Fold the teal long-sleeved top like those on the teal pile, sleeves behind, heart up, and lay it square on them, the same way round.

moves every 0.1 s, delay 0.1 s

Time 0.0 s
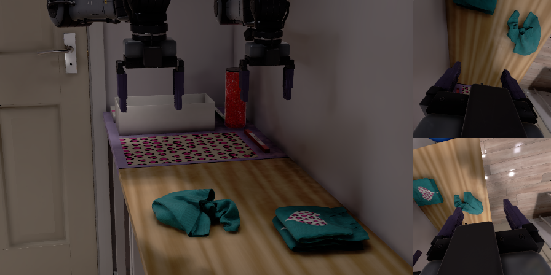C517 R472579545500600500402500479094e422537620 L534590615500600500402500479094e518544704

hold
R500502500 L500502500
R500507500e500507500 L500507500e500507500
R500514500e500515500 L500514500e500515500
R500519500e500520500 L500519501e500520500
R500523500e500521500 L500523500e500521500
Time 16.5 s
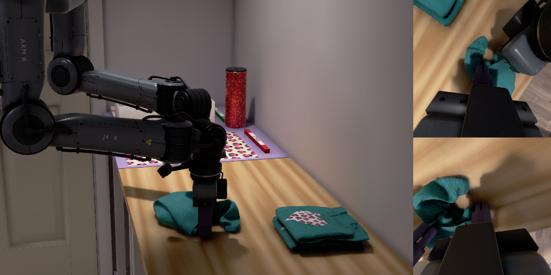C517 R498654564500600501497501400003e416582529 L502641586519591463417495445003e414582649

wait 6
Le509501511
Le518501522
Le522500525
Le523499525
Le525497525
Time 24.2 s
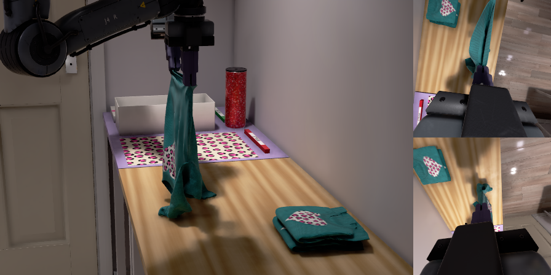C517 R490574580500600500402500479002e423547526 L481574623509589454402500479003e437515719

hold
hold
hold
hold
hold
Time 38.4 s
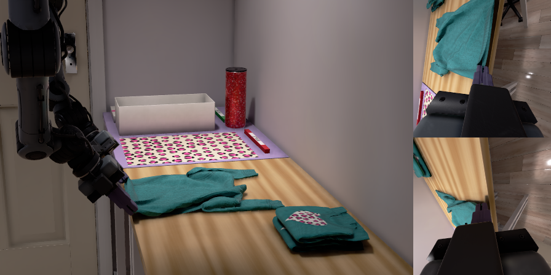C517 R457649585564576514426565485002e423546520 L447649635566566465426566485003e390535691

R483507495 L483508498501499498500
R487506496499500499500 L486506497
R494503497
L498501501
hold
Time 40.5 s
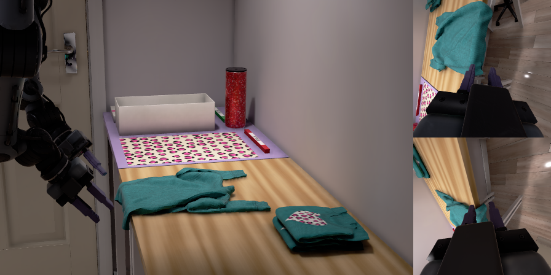C517 R443646579563576515427565479033e418545515 L431646635567567469426564479033e380532690

R505485499494487503500 L504484504496486507500
R503484499494487503503 L502484505496486508503
R503484499495488504500e522492479 L502484505497487508500
R504485498495488504500 L503484504497487507503
R505485498494488504500 L503484504497486507500
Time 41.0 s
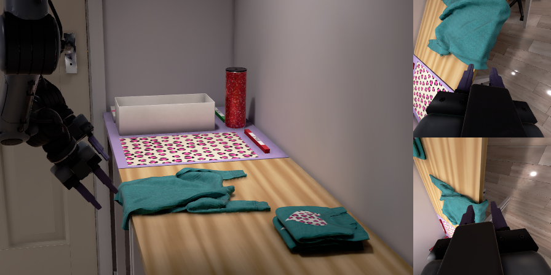C517 R445638578555581520430558458039e426542504 L432638637564574480426553459042e376527694

R503484499494487504505 L502484505496486507503
R503484499495487503500 L503484505496486507500
R504485499495488503503 L503485504497486507503
R503485499494488504500e518489487 L502485504497487507500
R504484498494488504503e519488487 L501484504497487507500e496494504
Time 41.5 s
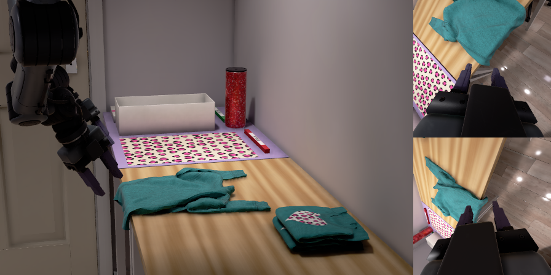C517 R446629578544587523439547436047e435537495 L434629639557582492434539436048e371522696

R504484498494488504500 L503484505497486507500e496495503
R505485499495488504500 L504485503497486507504
R509487502495488504500 L509486502497487507500
R513487504495488503503 L513487501497487507500
R514487505495488503500 L514487502497487507500
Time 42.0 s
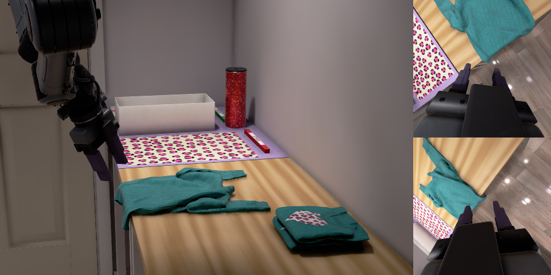C517 R450621577532592522453535419053e444530488 L437621641546589500448527419052e368520696

R513487505494488504500 L513487501496487507503
R512487504494488504500 L514487501496487507500
R512487504495488504504 L514487502497487507500
R512487503495488504500 L513487501497488507500
R512487504494488504500 L514487501497488507504
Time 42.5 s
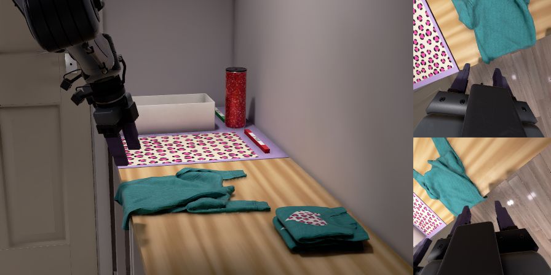C517 R457614580521596518471524407057e445528485 L444614642533594504467515407055e368522693

R512487505494488504500e490515517 L514487502497487507500
R512487504494488504503e491518524 L513487501497487507500
R512488502494488504500 L513487500497487507500
R510490502495490503500 L512489501498489506503
R507493502496493502500 L508492501498492504500
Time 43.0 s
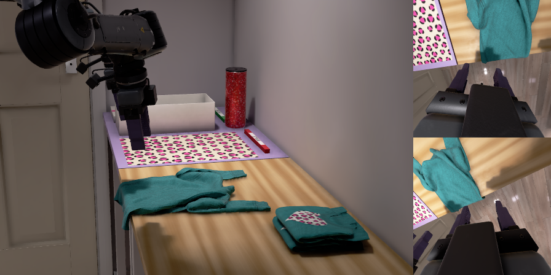C517 R464606582511599512492513401060e440536495 L452606642519598504489506401062e371528686

R504495502497495502500 L505495500499495503500
R504493510500495501500e525498514 L504496500499496503500
R505492513500495501500e559481506 L506495501499496502500
R506496499497495502503e575466502 L506495500499495502500
R508496491494494503500e564466506 L508493500498492504503
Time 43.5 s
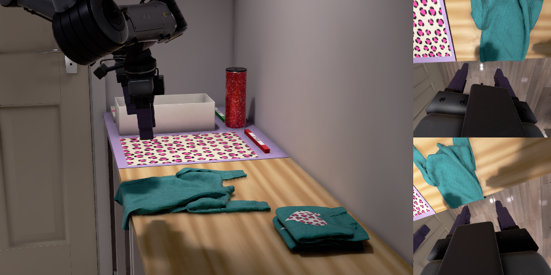C517 R467602585508599511502510401060e452536504 L455603643513599503499504400062e374531683

R511491494494491504505e552470516 L511489500497489506500
R512487501494488504500e548468522 L512486501497488507500
R513487503494488504500e544467523 L513486501497488507500
R509491501496492503500e527477516 L509491499498491505500
Re510491506
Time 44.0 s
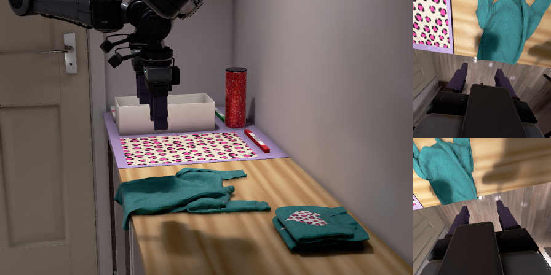C517 R474597584501600501519500402065e481518512 L461597643502600500519499402065e383536682

L499500500
hold
hold
hold
R509500503500493500497e508491505 L509500504500507500497
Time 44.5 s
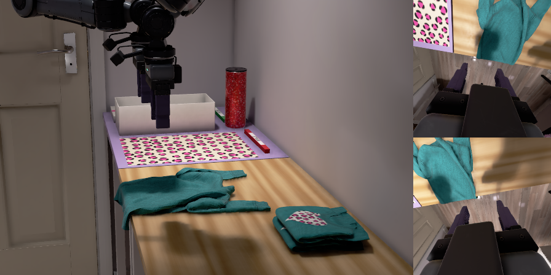C517 R474597584500600500520500402065e484516513 L461597642501600500521499402065e385537682

R518500507500487500500e516482509 L519500507500514500495
R523499508500485500500e518479510 L524500507500517500500
R522500507500484500500e516479510 L523500507500517500497
R521500507500484500495e515479511 L523500507500517500500
R522499508500484500493e514479512 L523499507500517500500
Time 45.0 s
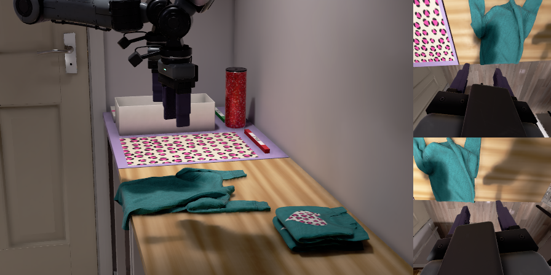C517 R485597587500600500547499412057e493505519 L473597646500600499490499400057e390541674

R522500507500485500500e511484510 L522500507500516500500
R521500507500485500497e507489509 L522500507500516499495
R521500507500484500500e505492508 L522500507500516499500
R522499508500484500500e505492509 L523500508501517500500
R521500507500485500500e505492509 L523499507501517500500
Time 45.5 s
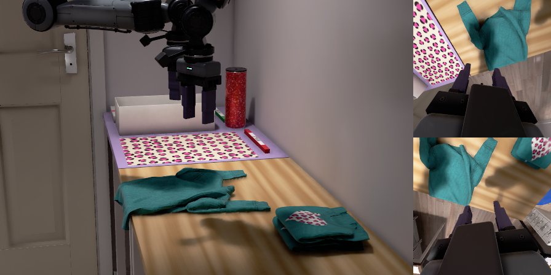C517 R496597591500600500569500428052e496499523 L484597649500600499463499407052e396544668

R521500507500485500495 L523499507500516500495
R521500507500484500500 L522500507500516500500
R522500507500484500500 L522500507500516499500
R521500508500485500500 L523500507500516499500
R521500507500485500495 L523500507500517500495
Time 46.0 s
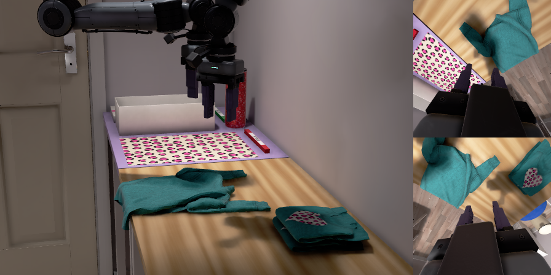C517 R508597595500600499587500451047e499495529 L497597653501600500436500424047e407547663

R522499507500484500500 L523499507500517500500
R522499507500484500497 L522500508500516500497
R521500507501485500500 L522500507500516500500
R521500507500485500500 L522499507500516499500
R522500507500485499500 L523499507500516499500
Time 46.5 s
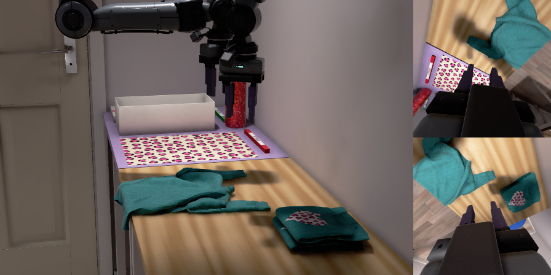C517 R520597598500600500598500479039e500492536 L509597657500600499415500448039e418547659

R521500508500484499495 L522500508500517500495
R521500506500484500500 L522500507500517500500
R520500507500486500500 L521500507501515500500
R512500504500491500500 L513500504500509499500
L504500502500503499500
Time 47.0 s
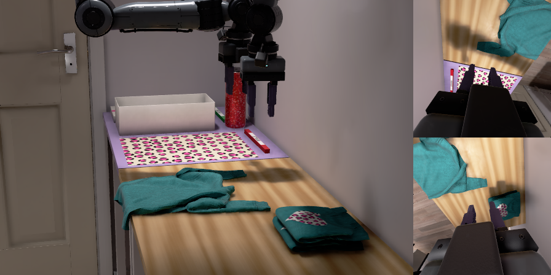C517 R531597602500600500600500507034e500489546 L521597661500600500403500475034e430546657

R499500499
R500500500
hold
R499504500e501500501 L500503500e501503501
R499510500e501506501 L500509500e501509501
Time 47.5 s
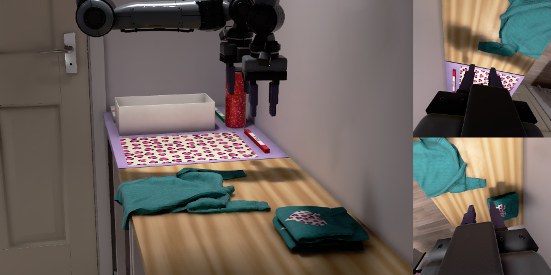C517 R531597602500600500600500508034e500489547 L521597661501600500403501476034e431546657

R500515500e500514500 L500515500e500515501
R500520500e500520500 L499520500e500519500
R500525500e499523501 L500525500e500521499
R500526500e499524502 L500526500e500521499
R500522500e499522501 L500522500e500520500
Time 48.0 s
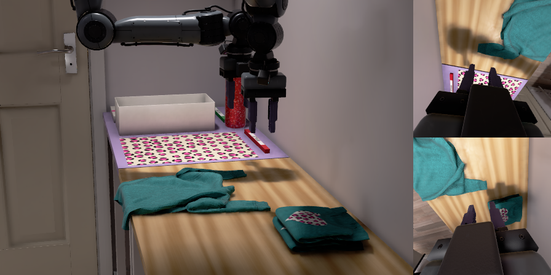C517 R531608602500600500600500508034e500497548 L521608661501600500403501476034e431554657

R500518501e500519499 L500518500e500519500
R500518500e500519499 L500518500e500519500
R500518500e501518499 L500518499e501519500
R500519500e500519500 L500519499e501520500
R501520500e500520500 L500520500e500520500
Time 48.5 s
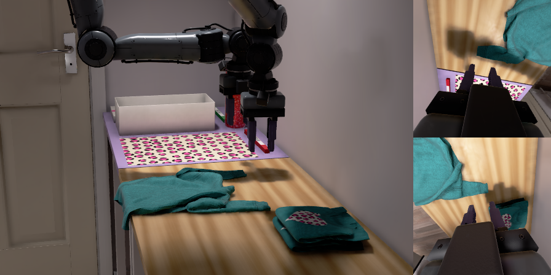C517 R531618602500600500600500508034e500508548 L521619661501600500403501476034e431565657

R500520500e500520500 L500519501e500520500
R500520500e500520500 L500520500e500520500
R500520500e500520500 L500520500e501520500
R500520500e500520499 L500520500e500520500
R500519500e501519499 L500519500e500520500
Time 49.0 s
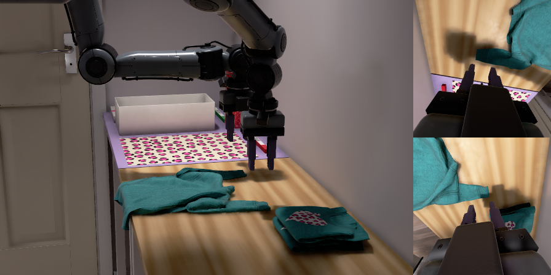C517 R531631602500600500600500508034e500522548 L521631661501600500403501476034e431579657

R500517500e501518498 L500517500e500520500
R500513500e502515497 L500513500e501519501
R500507500e502508498 L500507500e501512501
Le501503500
hold
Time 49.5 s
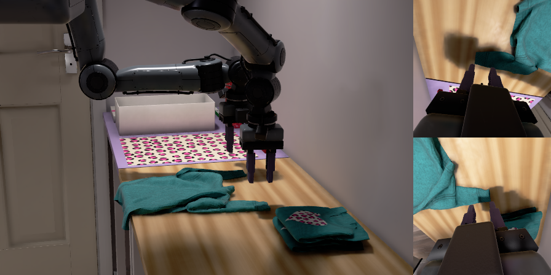C517 R531636602500600500600500508034e500528548 L521636661501600500403501476034e431586657

hold
hold
hold
Re498507497
Re496515494
Re493523492
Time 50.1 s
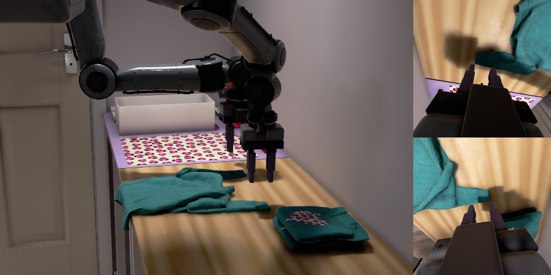C517 R531636602500600500600500508034e500529547 L521637661501600500403501476034e431586657

Re492524493
R500500500e491522495
Re490521496
Re489521497
Re488521498
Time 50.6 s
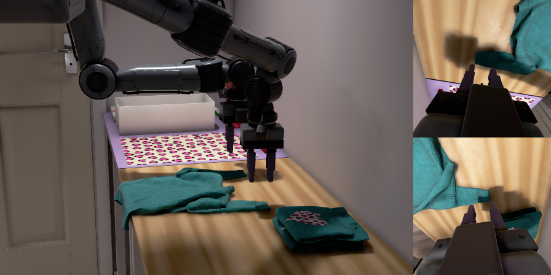C517 R531636602500600500600500508034e495541544 L521637661501600500403501476034e431586657

Re488520500
Re487519501
Re487518502
Re486518503
Re485518504 L500500500
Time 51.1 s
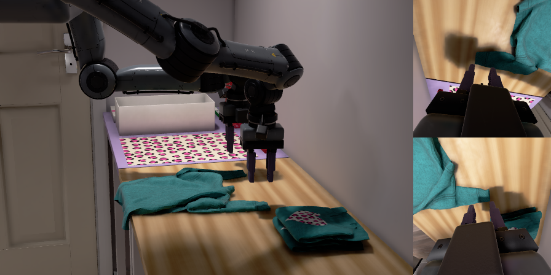C517 R531636602500600500600500508034e489552545 L521637661501600500403501476034e431586657

Re484518504
Re484517505
Re483516506
Re482516506
Re481516506
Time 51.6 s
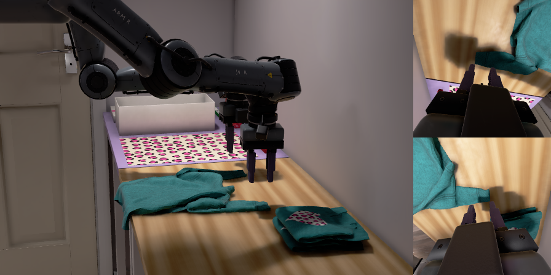C517 R531636602500600500600500508034e480561548 L521637661501600500403501476034e431586657

Re480516506
Re480516506
Re480515505
Re480514504
Re482511502
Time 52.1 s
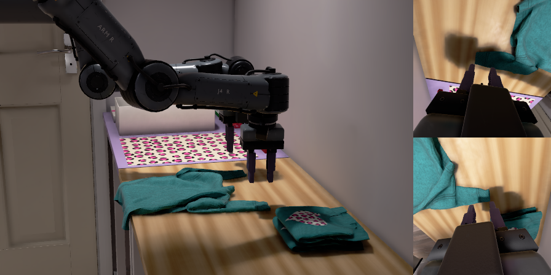C517 R531636602500600500600500508034e470569552 L521637661501600500403501476034e431586657

hold
hold
hold
R501500500
hold
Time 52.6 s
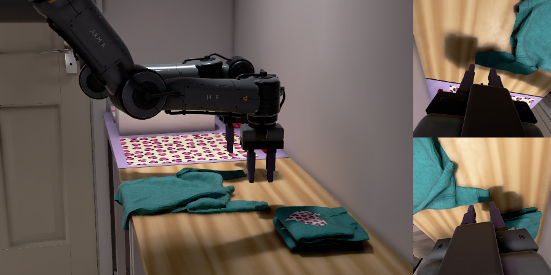C517 R531636602500600500600500508034e465572552 L521637661501600500403501476034e431586657

R500507500 L500506500
R499520501 L499520499500500501500
R498530500 L498530498
R498533501 L498532498
R498528501 L499527499
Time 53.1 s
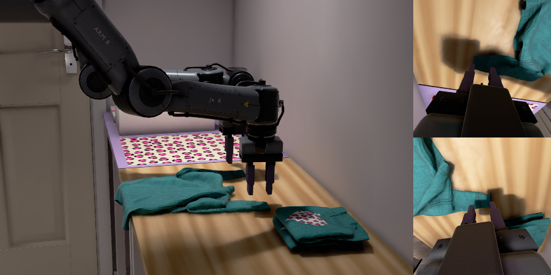C517 R531646602500600499600500508034e467571550 L521646660500600500403500476034e431586657

R499517500 L500517500
R500509500 L500509501
R501507500 L500507501
R500506500 L500506500
hold
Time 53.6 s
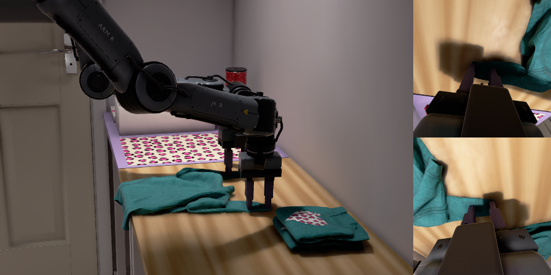C517 R531654602500600500600500508034e469570549 L521654660500600500403500476034e431586656

R499503499500500500500 L499503500
hold
hold
R498503499500500500492 L499503500500500501492
hold
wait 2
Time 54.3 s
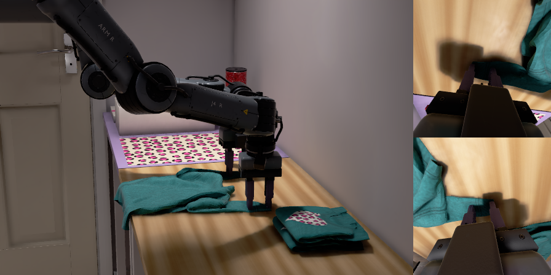C517 R531654602501600500600499509034e469570549 L521654660500600500403500476034e432586656

L497503500500499500503
R498503499500500500503
R498503499500500500497 L497503500500500501497
hold
L498503500
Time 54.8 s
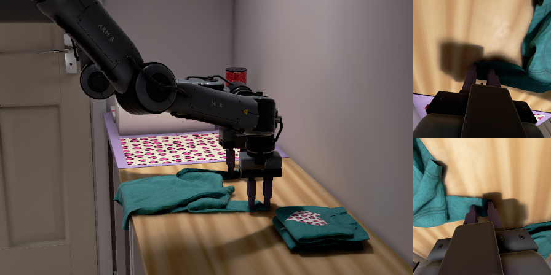C517 R531654603501600500600499509026e469570549 L521654660500600500403500476029e431586656

hold
hold
hold
R498503499500500501494 L498503500500500500494
hold
